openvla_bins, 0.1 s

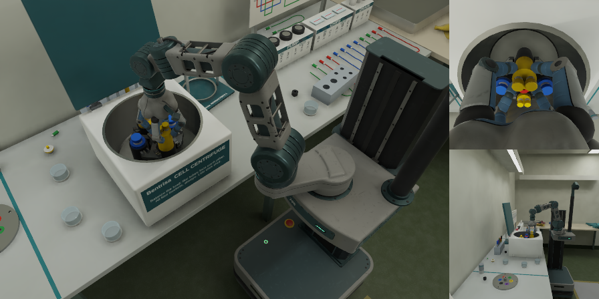R -188 -57 1098, 1 64 77, -100 -7 7, 43, tips 0 -31 157, 31 0 157, 0 31 157, -31 0 157. Base. Camera 1053, -1 -64 -77

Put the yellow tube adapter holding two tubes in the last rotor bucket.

129 135 136 128 128 128 45 128 128 128 128 128 128 128 128 128 128 128 128 128 128 128
